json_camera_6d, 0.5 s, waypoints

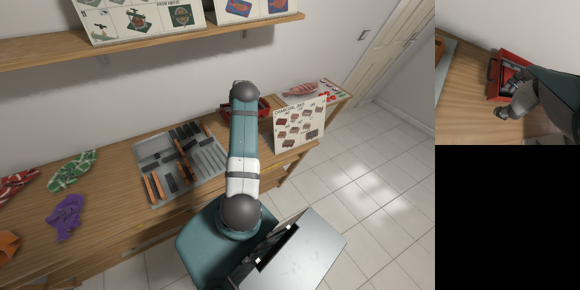R 99 -188 1088, -1 72 69, 7 -69 72, 51, tips 15 14 124, 21 79 126, 4 79 125. Base. Head -38 53. Camera 896, 0 -60 -80
{"arm": {"position": [0.099, -0.188, 1.088], "rotation": [-0.997, -0.059, 0.046, 0.074, -0.690, 0.720], "gripper": 0.051, "thumb": [0.015, 0.014, 0.124], "index": [0.021, 0.079, 0.126], "middle": [0.004, 0.079, 0.125]}, "base": [0.000, 0.000, 0.000], "head": [-0.664, 0.925]}

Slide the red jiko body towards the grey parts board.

{"arm": {"position": [0.087, -0.159, 1.107], "rotation": [-0.998, -0.049, 0.037, 0.060, -0.693, 0.719], "gripper": 0.051, "thumb": [0.015, 0.014, 0.124], "index": [0.021, 0.080, 0.126], "middle": [0.004, 0.079, 0.125]}, "base": [0.000, 0.000, 0.000], "head": [-0.664, 0.924]}
